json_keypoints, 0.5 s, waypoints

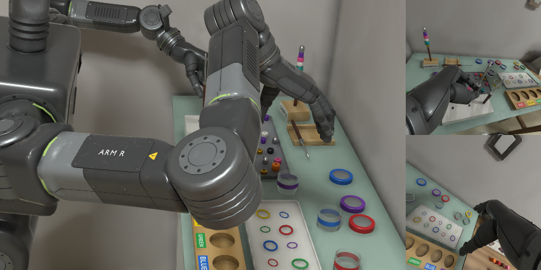R 470 -98 1055, 0 0 -100, 100 0 0, 96, tips 15 -12 123, 21 106 124, 4 106 125, -13 107 122, -28 104 102. L 370 354 907, 6 -76 -65, -100 -8 0, 0, tips 15 -39 125, 16 -56 126, 7 -44 66, -10 -41 60, -22 -40 54. Base. Camera 235 -1071 1584, 8 87 -48, 100 -7 4
{"right": {"points": [470.1, -98.1, 1174.9, 411.8, -98.2, 1055.0, 527.8, -98.3, 1054.8], "thumb": [14.9, -12.0, 123.1], "index": [21.1, 105.6, 124.2], "middle": [3.9, 106.3, 125.3], "ring": [-12.6, 106.7, 121.6], "little": [-28.2, 104.4, 102.2]}, "left": {"points": [362.2, 445.0, 984.9, 359.9, 352.9, 907.4, 379.8, 354.6, 907.3], "thumb": [14.7, -38.9, 125.0], "index": [15.9, -56.5, 126.0], "middle": [6.7, -44.4, 66.0], "ring": [-9.8, -41.3, 59.6], "little": [-21.7, -40.2, 53.9]}, "base": [0.0, 0.0, 0.000]}

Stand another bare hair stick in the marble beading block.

{"right": {"points": [470.5, -98.0, 1174.8, 412.3, -98.1, 1054.9, 528.3, -98.2, 1054.7]}, "left": {"points": [357.6, 444.8, 976.2, 355.2, 352.1, 899.3, 375.1, 353.8, 899.3], "thumb": [16.7, -46.9, 123.0], "index": [17.0, -48.5, 123.5], "middle": [6.7, -44.3, 65.8], "ring": [-9.8, -42.3, 58.6], "little": [-21.1, -40.3, 54.5]}, "base": [-0.1, -0.1, 0.000]}
